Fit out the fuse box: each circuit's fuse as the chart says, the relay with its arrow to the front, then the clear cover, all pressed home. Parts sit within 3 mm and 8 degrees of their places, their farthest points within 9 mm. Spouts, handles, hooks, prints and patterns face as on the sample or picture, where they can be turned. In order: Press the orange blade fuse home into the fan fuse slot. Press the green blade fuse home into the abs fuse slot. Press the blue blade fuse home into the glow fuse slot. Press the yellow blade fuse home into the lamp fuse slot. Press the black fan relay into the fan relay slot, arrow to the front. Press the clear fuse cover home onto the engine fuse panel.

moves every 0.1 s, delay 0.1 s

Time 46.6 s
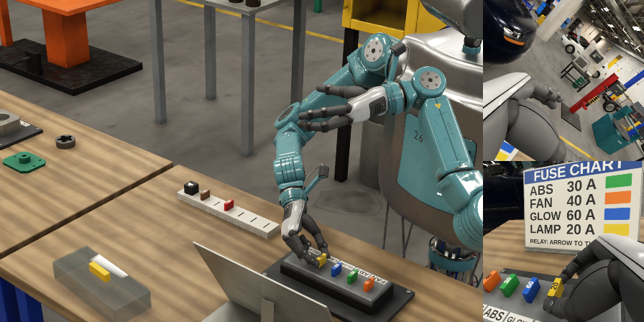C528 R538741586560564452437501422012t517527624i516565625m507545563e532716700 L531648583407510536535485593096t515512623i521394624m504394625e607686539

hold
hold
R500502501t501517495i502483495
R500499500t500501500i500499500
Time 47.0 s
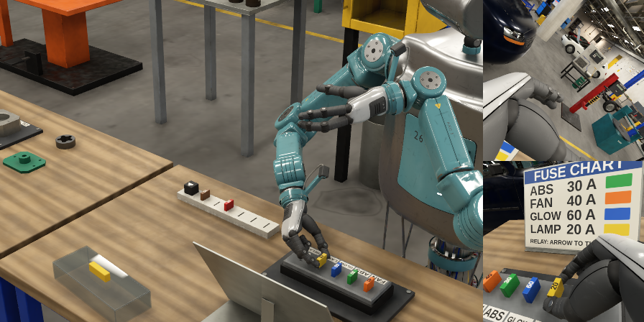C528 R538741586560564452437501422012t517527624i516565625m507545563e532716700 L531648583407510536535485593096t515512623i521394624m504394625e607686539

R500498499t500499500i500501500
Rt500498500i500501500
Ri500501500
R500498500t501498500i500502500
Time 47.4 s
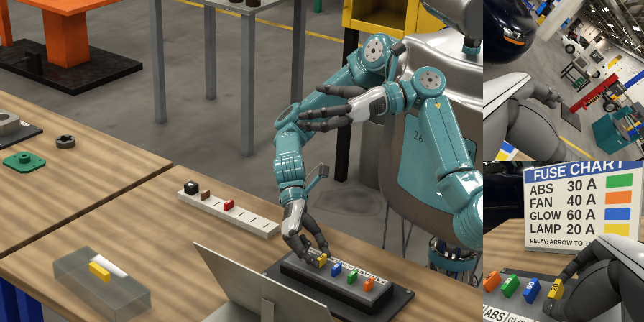C528 R538741586560565453437502422016t516525624i516567626m507545563e532716700 L531648583407510536535485593096t515512623i521394624m504394625e607686539

R500492500t500493500i500508500m500499504
R501486502m500498507
R506487508t499496500i500505500m499499509
R511491514
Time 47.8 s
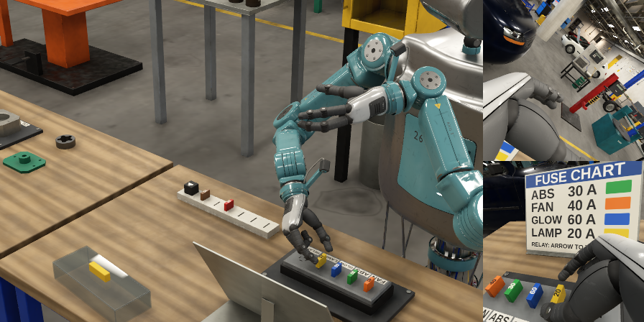C528 R539737586560565453437502422025t516519624i516574626m507543568e531715700 L531648583407510536535485593096t515512623i521394624m504394625e607686539

R510499514t499501500i499499500m500501505
R507506509
R503510505m500500502
R502513503500500500500
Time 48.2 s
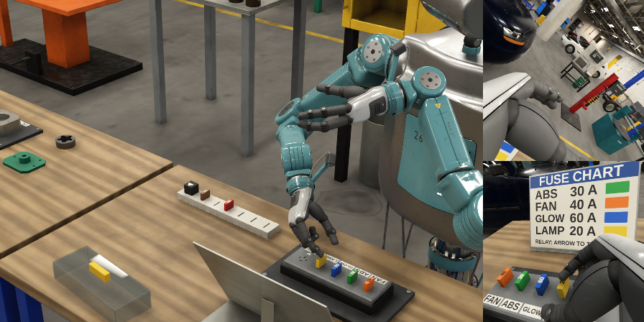C528 R542736591560564452437501422025t515519624i515574626m507544574e533714705 L531648583407510536535485593096t515512623i521394624m504394625e607686539

R501516503
R501519504
R501522504i498501500
R501523505
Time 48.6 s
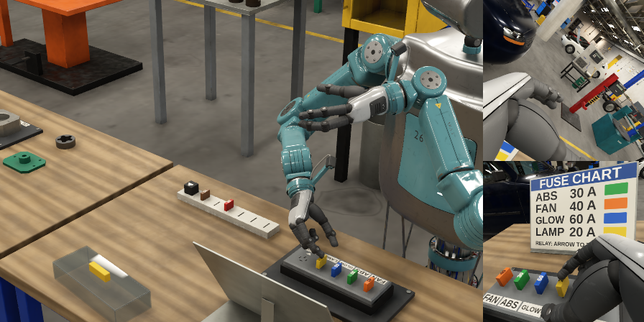C528 R542738592559563450437497423025t515520624i518575626m506543574e534715707 L531648583407510536535485593096t515512623i521394624m504394625e607686539

R501521505
R500519504i495499500
hold
Ri493498499
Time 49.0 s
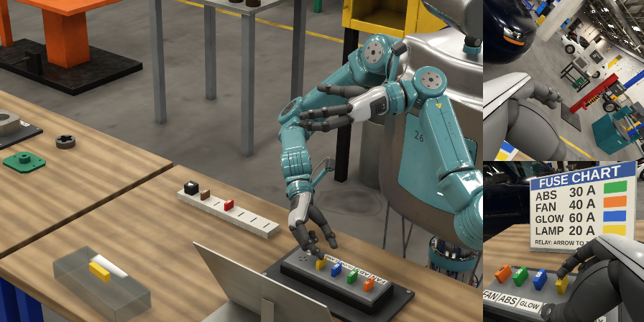C528 R542739592559563449437496423025t515520624i520575626m506543574e534715708 L531648583407510536535485593096t515512623i521394624m504394625e607686539

Ri493498499
R501518504i492497499
hold
R500513504i492496500
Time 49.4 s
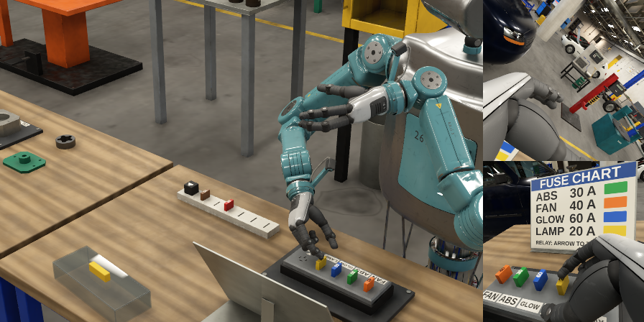C528 R542739592559562449437496422025t515520624i518576625m506543574e534715708 L531648583407510536535485593096t515512623i521394624m504394625e607686539

R500502504
R495490508507503498500i493494499
R488477515507507499500i494494499
R478473525506513500500i498498499
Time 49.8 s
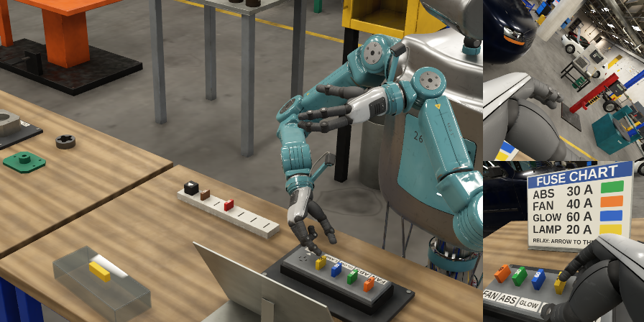C528 R541736595558565451435501424024t515520624i514573625m506543574e534714709 L530648583407510536535485593096t515512623i521394624m504394625e607686539

R468486537507519500500i500501500
R462498544507522500500i501501500
R460501546507523501500i501501500
R460501546508524501500e506475534
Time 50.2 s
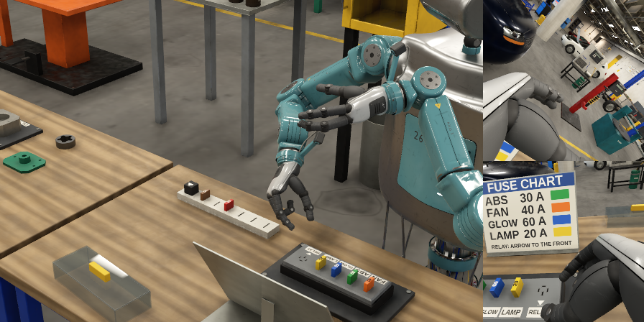C528 R524731613540571442414507449024t515520624i515573625m506543574e535705725 L531648583407510536535485593096t515512623i521394624m504394625e607686539

R460501546508524501500e505473530
R460502545507524501500e505474526
R460502545507524501500
R460502545508524501500
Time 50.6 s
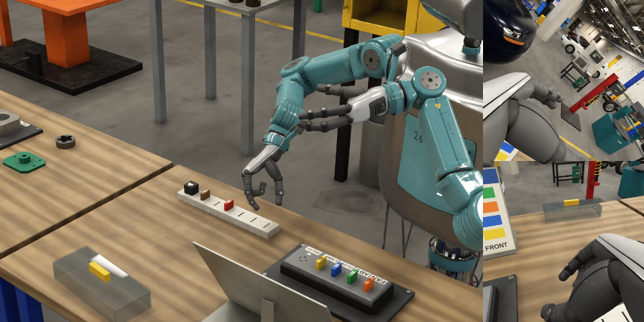C528 R508731629521577439403510479024t515520624i515573625m506543574e536696735 L531648583407510536535485593096t515512623i521394624m504394625e607686539

R459502545508524501500
R459502545508524501500
R459502545508524501500
R459502545508524501500e499490503
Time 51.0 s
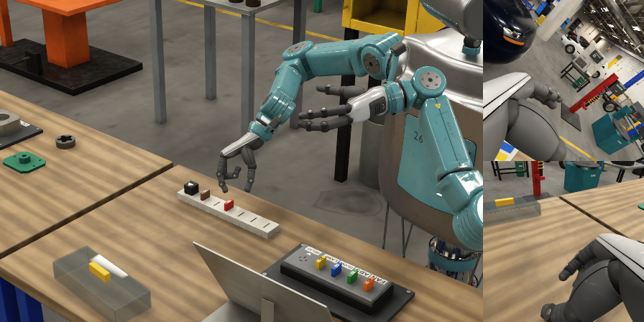C528 R490732648500583445401509514024t515520624i515573625m506543574e538687741 L531648583407510536535485593096t515512623i521394624m504394625e607686539

R459502545508524501500e498494501
R460502544508524501500e497500498
R462503542508523501500e496506494
R468508534507519501500e496511492
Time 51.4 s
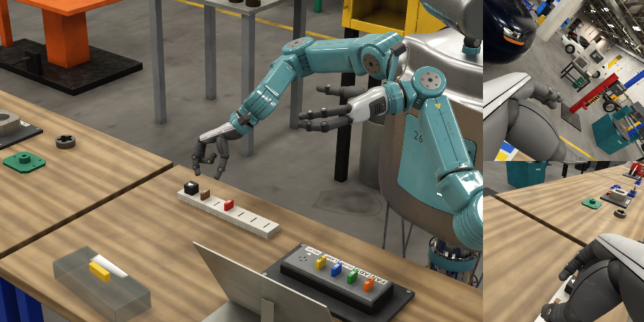C528 R470733670479589460414503551024t515520624i515573625m506543574e536684741 L531648583407510536535485593096t515512623i521394624m504394625e607686539

R477515524504514501500
R487522514503508500500
R494526506
R498526502501501501500
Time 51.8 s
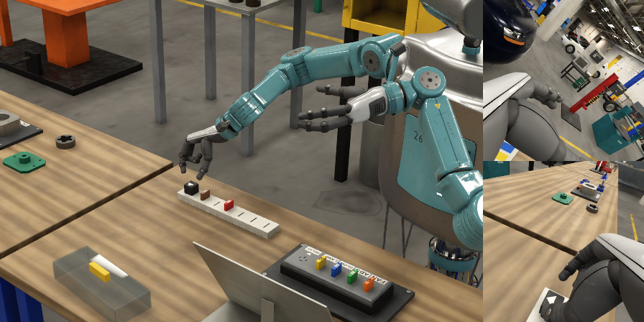C528 R463739677474591467422501562024t515520624i515573625m506543574e536689738 L531648583407510536535485593096t515512623i521394624m504394625e607686539

R500524500
R501517500
hold
hold
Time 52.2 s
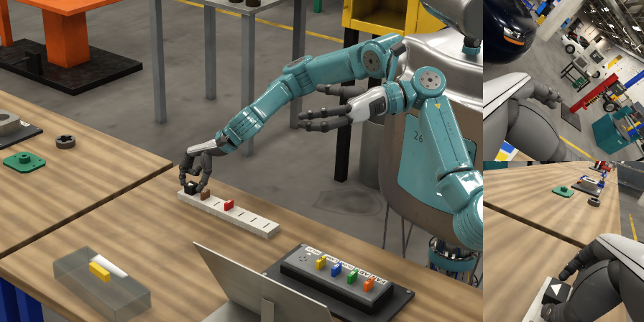C528 R463748677473591467422500563024t515520624i515573625m506543574e538695736 L531648583407510536535485593096t515512623i521394624m504394625e607686539

hold
R500500500499500499500t500505500i500495500
hold
R500500501
Rt500504500i500495500
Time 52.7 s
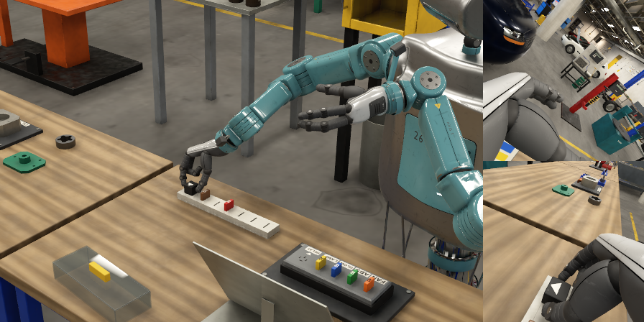C528 R463748677474591467422501563019t515523624i515570625m506543574e538695736 L531648583407510536535485593096t515512623i521394624m504394625e607686539

Rt500504500i500495500
Rt500504500i500495500
Rt500499500i500499500
R500498500t501511497i502488497m500500499
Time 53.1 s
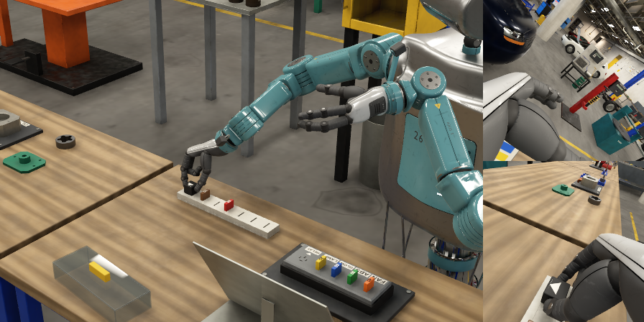C528 R463748677474591467422501563014t515526625i515566626m506543574e538695737 L531648583407510536535485593096t515512623i521394624m504394625e607686539

R500493500t502524492i504476491m500500497
R500486500t503533487i505469486
R501476499500499500500m500500497
R503468496500497500500t503532487i504469486m500500497e494478507
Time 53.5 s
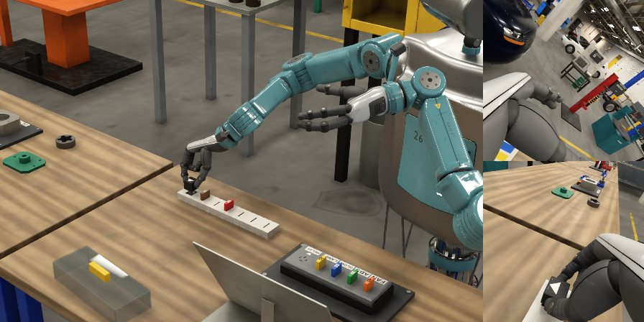C528 R463744677474591467422501563011t515528624i517564625m506544572e538694737 L531648583407510536535485593096t515512623i521394624m504394625e607686539

R511468484500487500500i504469486m500500497e494469510
R521472471500475500500t504531488m500500497e496466511
R530482461500467500500e497468509
R533491456500464499500t505531488m500500497
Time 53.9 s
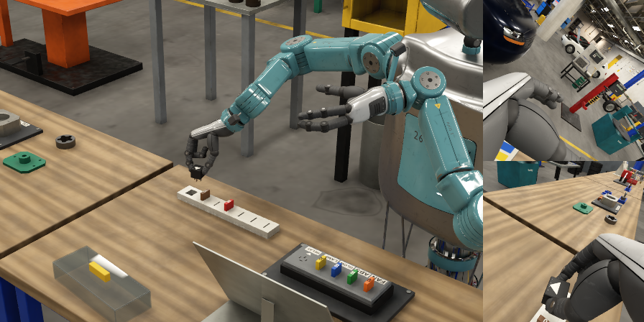C528 R470731669483591461409500541011t514528624i517564625m506544568e536682741 L531648583407510536535485593096t515512623i521394624m504394625e607686539

R533496454500462499500
R533496454499462500500
R533496454499462500500t506532487m500500497
R533496453499462500500
